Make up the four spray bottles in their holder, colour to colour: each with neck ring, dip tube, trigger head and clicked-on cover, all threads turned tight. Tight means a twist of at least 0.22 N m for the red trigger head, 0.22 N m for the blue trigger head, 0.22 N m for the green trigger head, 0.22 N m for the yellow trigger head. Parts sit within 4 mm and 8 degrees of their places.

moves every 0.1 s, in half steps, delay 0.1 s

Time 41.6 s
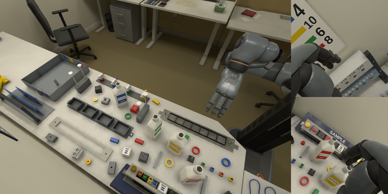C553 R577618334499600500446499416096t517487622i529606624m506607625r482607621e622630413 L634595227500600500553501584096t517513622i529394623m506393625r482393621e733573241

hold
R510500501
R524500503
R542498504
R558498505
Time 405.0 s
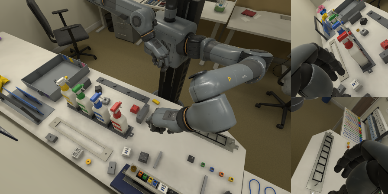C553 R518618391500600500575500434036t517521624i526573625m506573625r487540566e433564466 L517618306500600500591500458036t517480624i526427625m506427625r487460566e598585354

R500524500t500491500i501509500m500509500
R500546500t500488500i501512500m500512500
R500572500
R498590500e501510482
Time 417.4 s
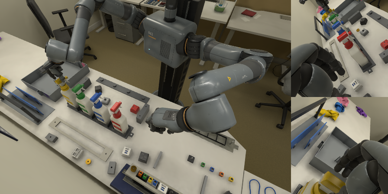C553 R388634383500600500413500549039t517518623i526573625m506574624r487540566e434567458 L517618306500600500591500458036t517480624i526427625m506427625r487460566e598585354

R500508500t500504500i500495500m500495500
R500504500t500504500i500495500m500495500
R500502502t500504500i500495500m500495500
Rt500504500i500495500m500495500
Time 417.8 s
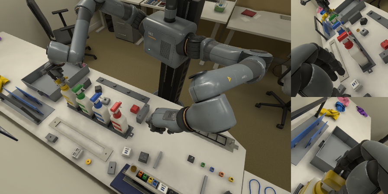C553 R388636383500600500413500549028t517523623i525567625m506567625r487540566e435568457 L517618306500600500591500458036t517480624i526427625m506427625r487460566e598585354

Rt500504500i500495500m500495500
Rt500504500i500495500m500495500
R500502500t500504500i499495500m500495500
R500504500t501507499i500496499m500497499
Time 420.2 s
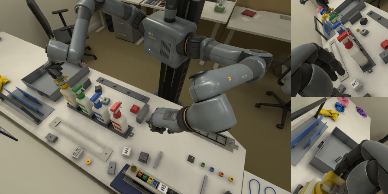C553 R387634383500600500413500549014t516530623i525560625m506561624r487542557e434568458 L517618306500600500591500458036t517480624i526427625m506427625r487460566e598585354

hold
R502508500e504498496
R502514500
R502510500 L502502500
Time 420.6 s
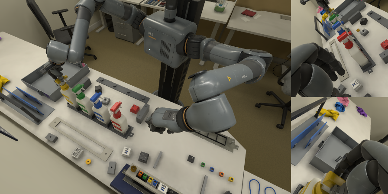C553 R388636383500600500413500549014t516530623i525560625m506561624r487542557e434567458 L517618306500600500591500458036t517480624i526427625m506427625r487460566e598585354

R500504500
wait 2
R500500500t505532486i499482493m500483492r500501500
Rt501512497i499494498m500494498r500501500
Rt500499500i500501500m500501500r500499500
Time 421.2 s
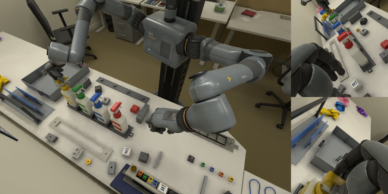C553 R388637383500600500413500549015t516530623i525560625m506561625r486543557e435568457 L517618306500600500591500458036t517480624i526427625m506427625r487460566e598585354

Rt500499500i500501500m500501500r500499500
Rt500499500i500502500m500502500
Rt500499500i500502500m500502500
Rt500496500i501507500m500505500r500500502
Rt501491500i501511500m500510500r500499505
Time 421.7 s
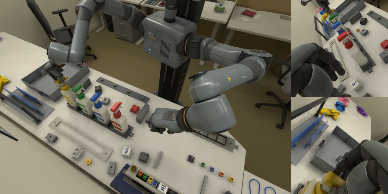C553 R388637383500600500413500549020t516527623i525563625m506563625r487542557e434568457 L517618306500600500591500458036t517480624i526427625m506427625r487460566e598585354

Rt501489500i501513500m500513500r500498506
Rt501493500r500499506
Rr500500505
Rt500499500
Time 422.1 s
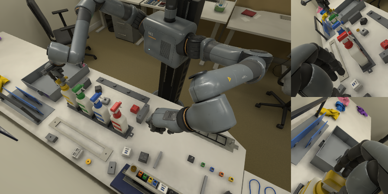C553 R388637383500600500413500549043t517517623i526576625m506576625r487540563e434568457 L517618306500600500591500458036t517480624i526427625m506427625r487460566e598585354

hold
Rr500500501
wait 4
R500494502
R500476504
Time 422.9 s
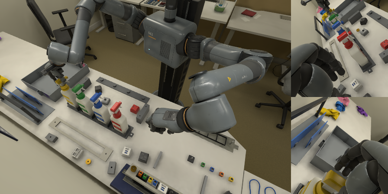C553 R388637383500600500413500549046t517516623i526578625m506578625r487540567e434568457 L517618306500600500591500458036t517480624i526427625m506427625r487460566e598585354

R501458514
R498442542
R498434570 L500498502
R495436588e499462586
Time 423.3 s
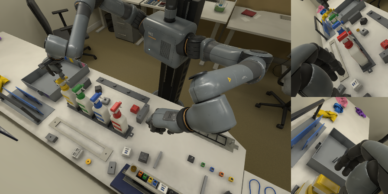C553 R387629387500600500413500549046t517516623i526578625m506578625r487540567e434564462 L517618306500600500591500458036t517480624i526427625m506427625r487460566e598585354

R495444590e501468586
R496456570502500498500
R499470548
R499486522
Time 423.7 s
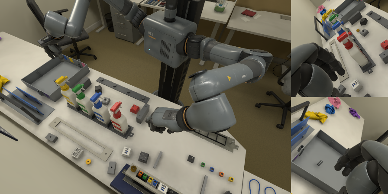C553 R386616405500600499413500549046t517516623i526578625m506578625r487540567e434558481 L517617306500600500591500458036t517480624i526427625m506427625r487460566e598585354

R498496506
hold
hold
hold
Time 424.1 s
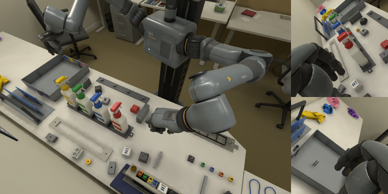C553 R386614408500600500413500549046t517516623i526578625m506578625r487540567e434557484 L517618306500600500591500458036t517480624i526427625m506427625r487460566e598585354

hold
hold
hold
hold
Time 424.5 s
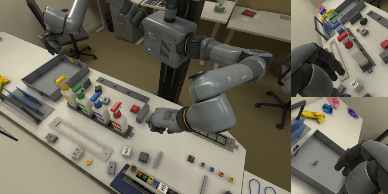C553 R386614408500600500413500549046t517516623i526578625m506578625r487540567e434557484 L517618306500600500591500458036t517480624i526427625m506427625r487460566e598585354

hold
hold
hold
hold
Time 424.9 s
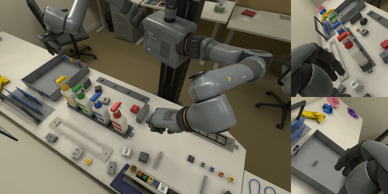C553 R386614408500600500413500549046t517516623i526578625m506578625r487540567e434557484 L517618306500600500591500458036t517480624i526427625m506427625r487460566e598585354

done
